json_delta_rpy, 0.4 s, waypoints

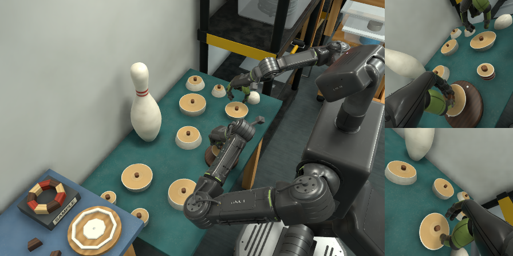R 441 -300 88, 0 0 -100, 100 0 0, 40, tips 15 19 124, 24 74 125, 6 74 125, -10 40 67, -22 39 60. L 391 -38 71, 0 0 -100, -90 43 0, 6, tips 15 -36 124, 22 -57 126, 5 -57 125, -10 -43 56, -22 -42 51. Base. Camera 78 777 1128, 32 -59 -74, -88 -47 -1

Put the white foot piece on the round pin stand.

{"right": {"position": {"x": 0.1, "y": -0.1, "z": -0.4}, "rotation": {"roll": -0.1, "pitch": 0.0, "yaw": 0.0}, "thumb": {"thumb_x": 0.2, "thumb_y": -0.5, "thumb_z": -0.3}, "index": {"index_x": 0.0, "index_y": 0.2, "index_z": 0.0}, "middle": {"middle_x": 0.0, "middle_y": 0.2, "middle_z": 0.1}, "ring": {"ring_x": 0.0, "ring_y": 0.0, "ring_z": 0.1}, "little": {"little_x": 0.8, "little_y": -0.1, "little_z": -0.5}}, "left": {"position": {"x": 0.3, "y": 0.9, "z": -3.4}, "grip": 0.00, "thumb": {"thumb_x": 3.4, "thumb_y": -26.0, "thumb_z": -11.0}, "index": {"index_x": -2.4, "index_y": 17.3, "index_z": -7.6}, "middle": {"middle_x": -0.1, "middle_y": 13.5, "middle_z": -6.9}, "ring": {"ring_x": -0.2, "ring_y": -0.3, "ring_z": -0.2}, "little": {"little_x": 0.6, "little_y": 0.5, "little_z": 0.7}}, "base": {"forward": 0.2, "left": -0.4, "turn_left": 0.0}}
